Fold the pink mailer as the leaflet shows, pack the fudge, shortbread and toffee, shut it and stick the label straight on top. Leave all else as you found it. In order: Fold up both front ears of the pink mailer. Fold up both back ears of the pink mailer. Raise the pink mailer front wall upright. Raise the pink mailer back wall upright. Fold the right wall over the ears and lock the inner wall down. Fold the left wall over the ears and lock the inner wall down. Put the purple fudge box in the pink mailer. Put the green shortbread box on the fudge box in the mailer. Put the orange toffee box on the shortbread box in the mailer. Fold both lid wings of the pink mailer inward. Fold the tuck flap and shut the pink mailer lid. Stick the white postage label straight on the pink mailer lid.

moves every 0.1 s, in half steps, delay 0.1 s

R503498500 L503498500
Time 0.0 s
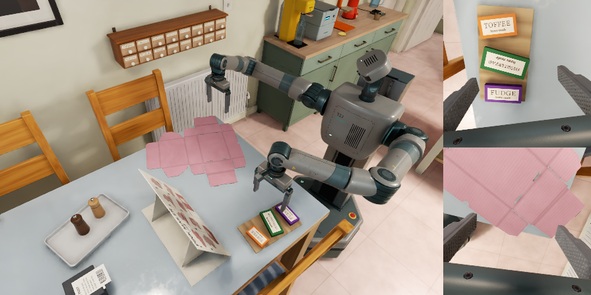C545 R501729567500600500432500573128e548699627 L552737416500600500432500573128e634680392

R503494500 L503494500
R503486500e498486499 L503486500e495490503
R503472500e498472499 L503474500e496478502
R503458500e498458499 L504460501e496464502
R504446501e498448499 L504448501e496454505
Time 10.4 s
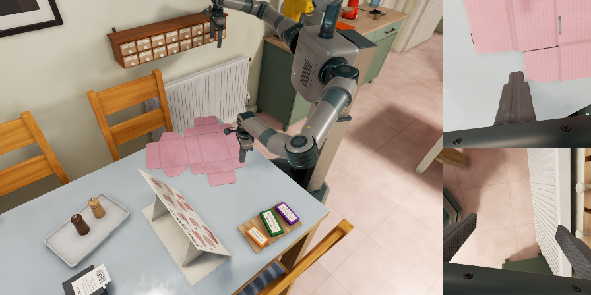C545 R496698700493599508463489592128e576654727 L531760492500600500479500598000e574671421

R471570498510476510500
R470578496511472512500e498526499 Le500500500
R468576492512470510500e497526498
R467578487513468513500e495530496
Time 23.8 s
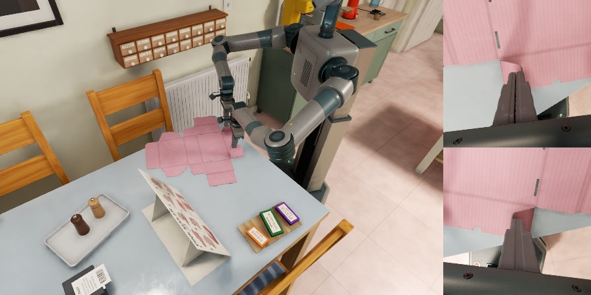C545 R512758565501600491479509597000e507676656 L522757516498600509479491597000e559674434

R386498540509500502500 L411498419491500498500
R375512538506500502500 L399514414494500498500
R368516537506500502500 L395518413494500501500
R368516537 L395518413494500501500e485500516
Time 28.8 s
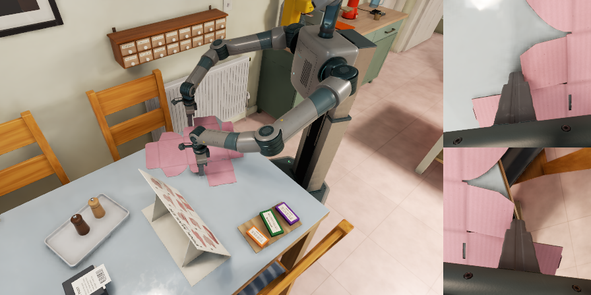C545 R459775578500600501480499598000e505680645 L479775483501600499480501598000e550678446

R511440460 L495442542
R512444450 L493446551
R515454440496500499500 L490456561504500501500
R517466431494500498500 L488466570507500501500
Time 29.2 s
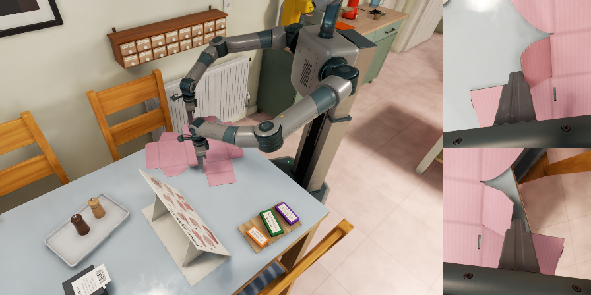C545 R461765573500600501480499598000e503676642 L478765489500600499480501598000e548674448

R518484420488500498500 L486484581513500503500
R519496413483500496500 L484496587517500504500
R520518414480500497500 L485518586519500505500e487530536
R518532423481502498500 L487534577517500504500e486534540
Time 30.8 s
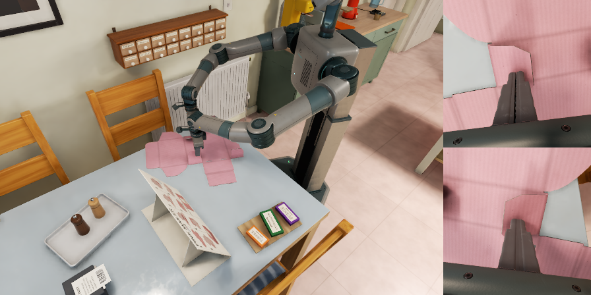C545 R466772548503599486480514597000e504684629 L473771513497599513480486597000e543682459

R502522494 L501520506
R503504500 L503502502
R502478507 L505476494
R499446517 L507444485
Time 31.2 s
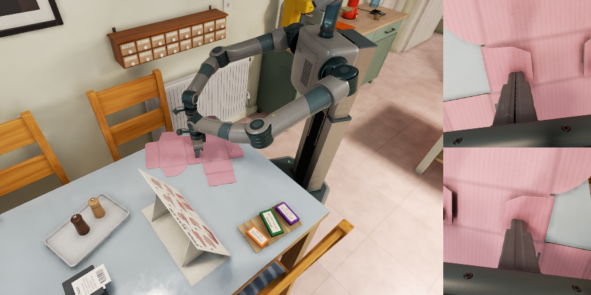C545 R466775547502599486480514597000e505685628 L473775514497599513480487597000e543683460

R495414532503500500500 L508412471497500500500e502448466
R498400542506500502500 L511398460493502499508e503438464
R512406546510500503500 L516408464490508497500e497440478
R531424545513500503500e493446535 L517428475488516498513
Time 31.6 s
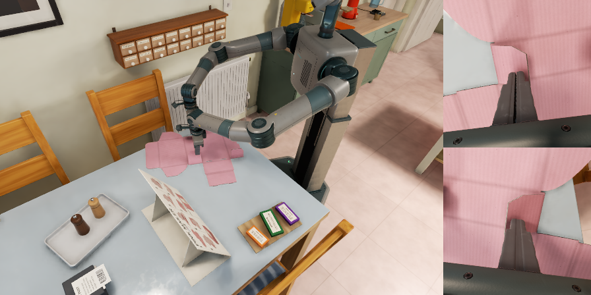C545 R465762552502599488480512597000e503676635 L474761509497599511480489597006e544674453

R560452543512500502500e497462539 L521460496491526498500
R584474539508500499500 L523484513493536499513
R601488537506500499500 L524500524496542499500
R608494535506500499500 L525504530497546500513
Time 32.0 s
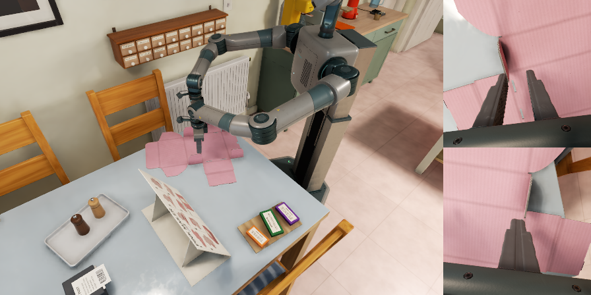C545 R475754559500600494480506598000e503671644 L477755509499600506496494600032e543670453

R611496535 L525506530497546500500
R610496532504500498500 L526508531497546500512
R609496533504500498500 L525508530499544502500
R610498532 L525508530499544502513
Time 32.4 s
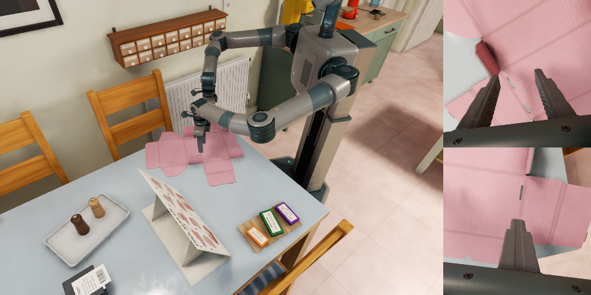C545 R493753565500600497480503598000e505671651 L481756514501600505523495597057e543671455

R609498533504500501500 L525506530499544502500
R610498532 L525506530496546502513e489496517
R609498531506500499500e504508514 L525506530496546502500
R608504525e503512505 L523506529497546500513
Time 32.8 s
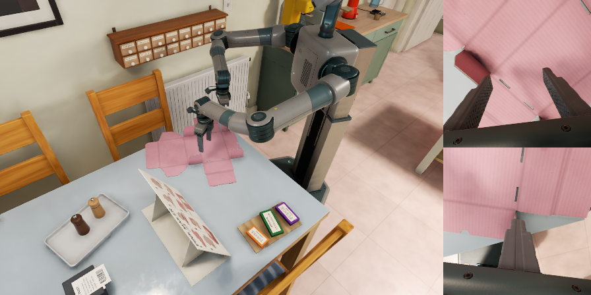C545 R511753571499600498480501598000e506673656 L485758519500600503548497588083e541671457

R604514517 L523506529499544502500
R595530507 L523506529499544502512
R567546500 L525508530499544502500
R534560496 L525508530497546500512
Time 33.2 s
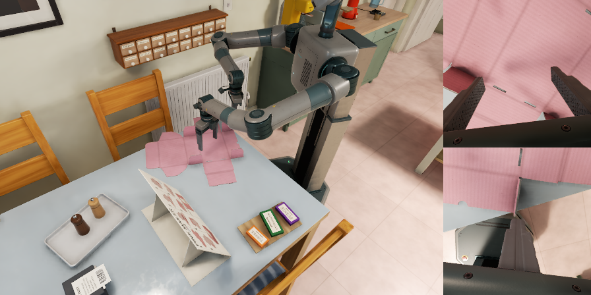C545 R528756573499600500480500598000e507678654 L488759524500600502569499572108e540671459

R507572498 L522514527497542500500
R491574498 L520528523497538500500
R491552498 L515558517499526502500
R496526499 L511586509
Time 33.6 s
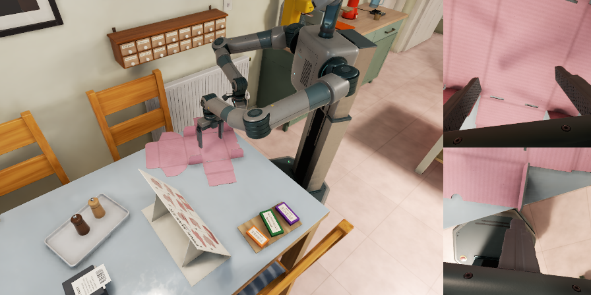C545 R529768573500600500480500598000e509685653 L492762528500600500585500553120e539673462

L507590503500506500500
L503572500
L502542501
hold
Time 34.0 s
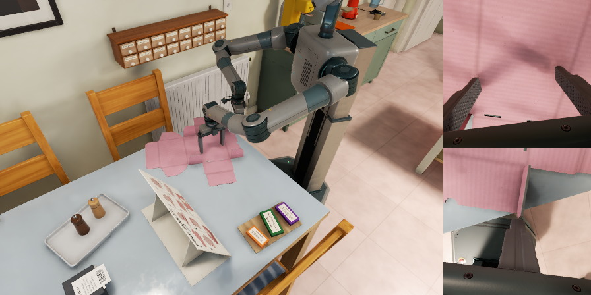C545 R529770573500600500480500598000e509686653 L492776529501600500587500549120e540681465

hold
hold
hold
hold
R498498499
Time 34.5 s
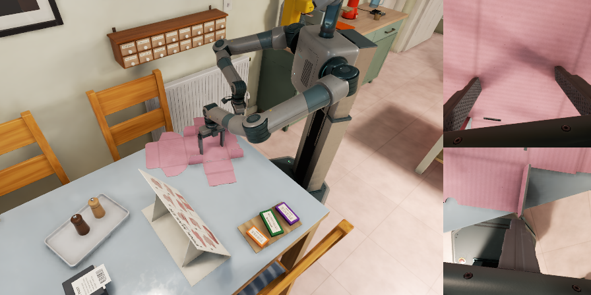C545 R529770573500600500480500598000e509686653 L492776529500600500587500549120e540681465

hold
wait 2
R493500499
R487496500
R483482499
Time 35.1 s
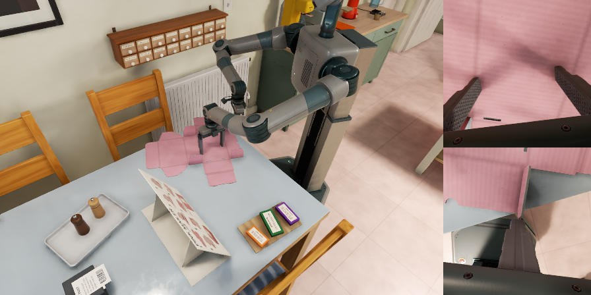C545 R528770573500600500480500598000e509685653 L492776529500600500587500549120e540681465

R481464498
R477452494
R468450492
R459454490
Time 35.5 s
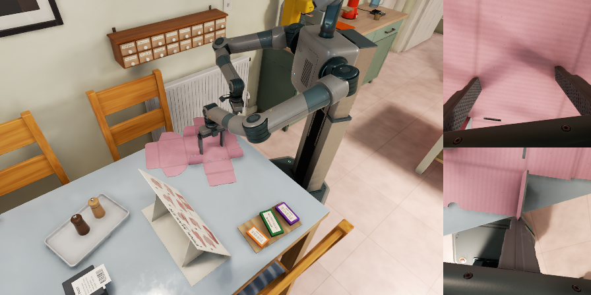C545 R525764572500600500480500598000e508681654 L492776529500600500587500549120e540681465

R453460491
R450466488
R446474488
R442480487
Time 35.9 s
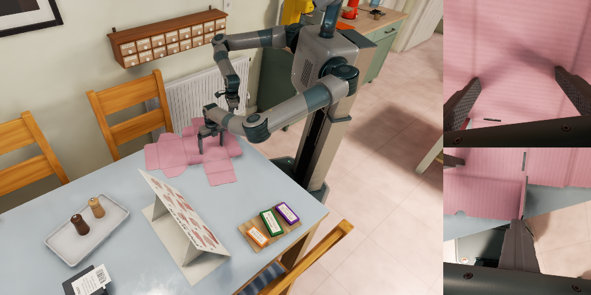C545 R518758571501600500480500598000e506676653 L492776530500600500587500550119e540681465

R439488487
R437498486
R436506487
R436514487e494494485
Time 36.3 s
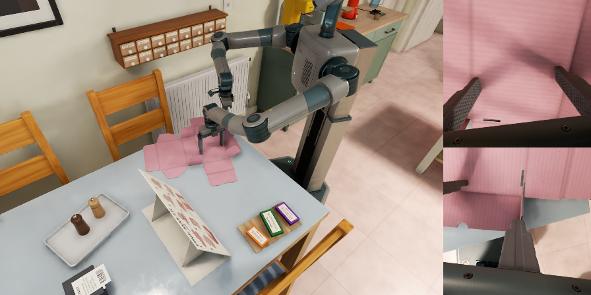C545 R509755569501600500480500598000e505673652 L492776530500600500587500550120e540681465

R438520488 Le499498502
R441528491
R447532493
R464530497
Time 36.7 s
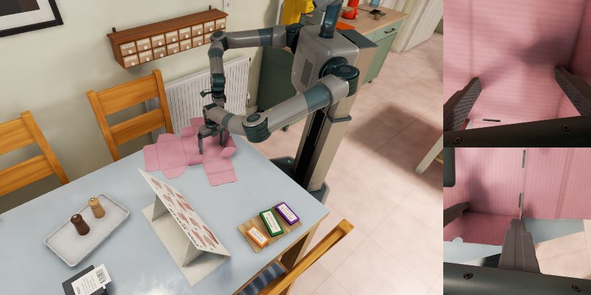C545 R498756566500600500480500598000e504672649 L492776530500600500587500550120e540680465

R482526501 L505504497500500500470
L505470497
L504428498500500500460
L502388501500500500470
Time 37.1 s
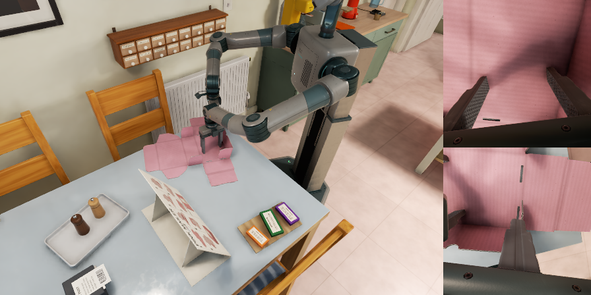C545 R493757565500600500480500598000e504672648 L493775529500600500587500550076e540678463

L507376501500502500480
L523396503500510500500e497440482
L545422505498518499500e502450478
L566452507498528499500e507464475
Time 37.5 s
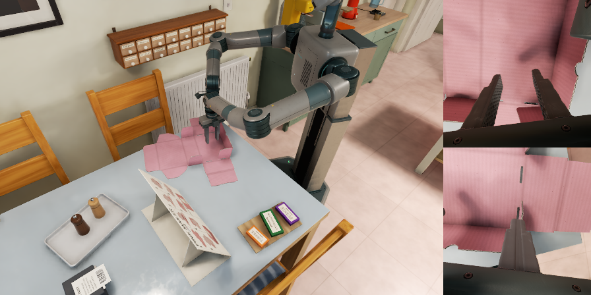C545 R493757565499600500480500598000e504672648 L494756530499600500588500547049e539667459

L584472511500534497497
L592482512501538498500
L591486511501538498500
L565490508500528500500
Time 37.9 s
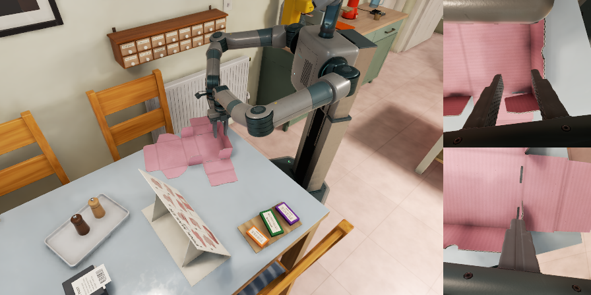C545 R493757565499600500480500598000e504672648 L508751531500600500596500529046e541665455

hold
hold
hold
hold
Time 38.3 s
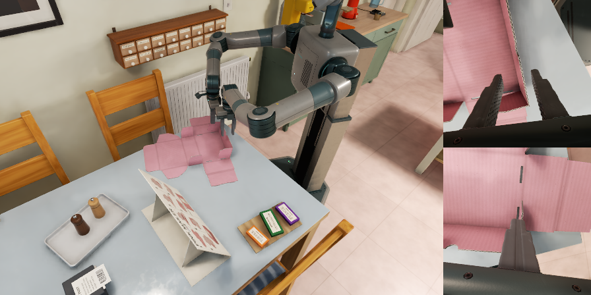C545 R493757565499600500480500598000e504672648 L514750532499600500598501520046e542664454

hold
R501516506501496498500 L498518506500494500500
R493516505501494498500 L494540511500488500500
R485516506501490498500 L491560511500488500500
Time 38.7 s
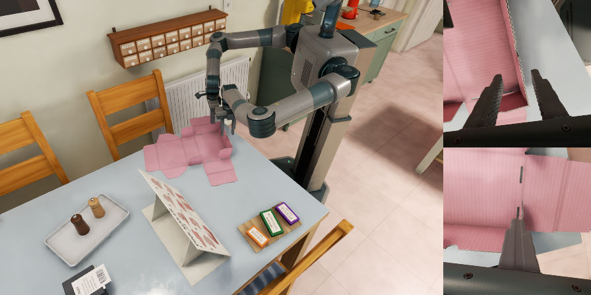C545 R493757565499600500479500598000e504672648 L514751532500600500598500521046e542666455

R482516506501490498500 L491568508500492500500
L493570502500496500500
R496510505500496500500 L496568502e502540514
L498548499e501524508
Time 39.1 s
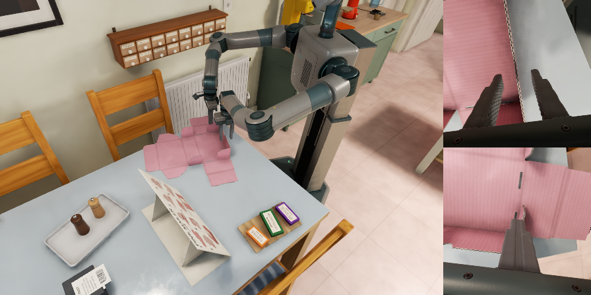C545 R490758566500600500475500597000e504672647 L512763534500600500597500526046e542674458

Le499512507
hold
L503500500500500500477
hold
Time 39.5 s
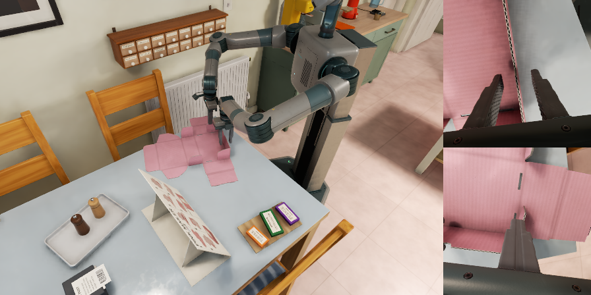C545 R490758566500600500474500597000e504672648 L512767534500600500596500526042e542675458

hold
hold
L500498500500500500477
hold
